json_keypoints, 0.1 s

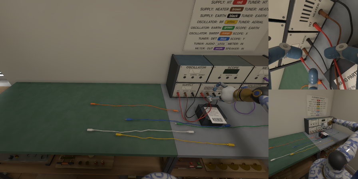R 584 -313 136, 75 18 -64, -66 12 -74, 42, tips 0 -29 133, 25 14 133, -25 14 132. Base. Head 1 39. Camera 26 152 620, 78 2 -63, 2 -100 0
{"arm": {"points": [494.6, -335.1, 213.0, 604.7, -316.8, 159.1, 563.9, -309.6, 113.5], "thumb": [0.0, -28.9, 132.8], "index": [25.1, 14.3, 132.6], "middle": [-24.8, 14.2, 132.4]}, "base": [0.0, 0.0, 0.000], "head": [0.020, 0.680]}

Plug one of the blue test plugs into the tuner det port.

{"arm": {"points": [453.2, -325.3, 219.6, 566.7, -311.9, 168.9, 520.6, -305.1, 116.2], "thumb": [0.0, -32.5, 133.8], "index": [28.8, 16.2, 134.1], "middle": [-28.6, 16.6, 133.9]}, "base": [0.2, -0.1, 0.001], "head": [0.020, 0.682]}
